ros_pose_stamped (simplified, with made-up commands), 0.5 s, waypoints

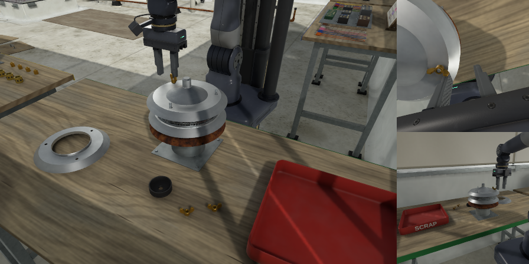R 385 11 197, 0 1 -100, 13 -99 -1, 39. Base. Camera 891 509 507, -64 -49 -60, -61 79 0
pose: {position: {x: 0.3847, y: 0.0107, z: 0.1967}, orientation: {x: -0.998, y: -0.066, z: -0.001, w: 0.003}}
gripper: {position: 0.0387}
base: {forward: 0.0000, left: 0.0000, turn_left: 0.000}

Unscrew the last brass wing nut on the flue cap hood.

pose: {position: {x: 0.4207, y: 0.0287, z: 0.1965}, orientation: {x: -0.998, y: -0.066, z: 0.000, w: 0.001}}
gripper: {position: 0.0383}
base: {forward: -0.0001, left: -0.0002, turn_left: 0.000}
